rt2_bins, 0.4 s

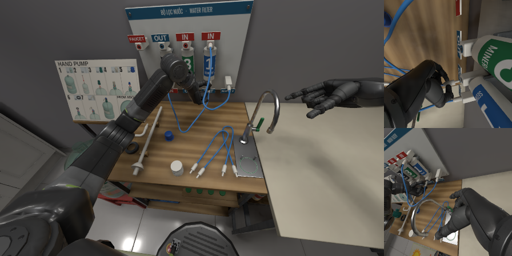R 525 -157 244, -28 81 -52, 95 15 -28, 72, tips 15 -12 123, 15 106 124, 6 44 74, -10 40 66, -21 39 60. L 671 119 152, 69 -67 -29, 14 -26 95, 3, tips 17 -33 107, 18 -57 110, 7 -45 64, -11 -43 57, -22 -41 52. Base. Head 18 39. Camera 175 25 482, 61 24 -75, 30 -95 -6

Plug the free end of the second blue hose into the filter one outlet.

0 128 128 128 128 128 128 65 128 128 128 128 128 128 128 128 128 128 128 128 128 128 128 131 129 128 125 139 122 255 128 128 128 128 128 128 128 128 128 128 128 128 128 128 128 128 128 128 128 128
